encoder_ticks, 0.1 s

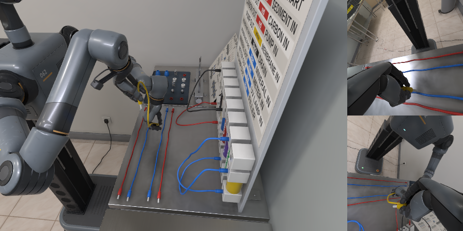R joints 55 59 -17 124 109 -99 -70, 473 -120 369, 50 8 -86, -65 69 -32, 4, tips 15 36 123, 24 56 125, 6 57 126, -13 47 120. L joints 39 35 -47 109 69 -97 -80, 486 64 70, 35 14 -92, 75 55 37, 5, tips 17 -36 123, 25 -59 125, 6 -56 124, -13 -52 121. Torso joints 769. Base. Camera 664 -667 791, -10 74 -67, 99 11 -3
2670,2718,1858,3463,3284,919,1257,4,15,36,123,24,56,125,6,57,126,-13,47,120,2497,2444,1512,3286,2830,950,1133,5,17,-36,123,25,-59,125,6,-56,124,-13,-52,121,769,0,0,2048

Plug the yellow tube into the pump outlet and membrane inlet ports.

2670,2718,1825,3495,3213,910,1105,0,19,56,116,23,43,120,6,48,121,-13,47,120,2515,2473,1469,3345,2771,950,1058,0,19,-51,118,24,-45,120,6,-52,123,-13,-52,121,767,0,0,2048
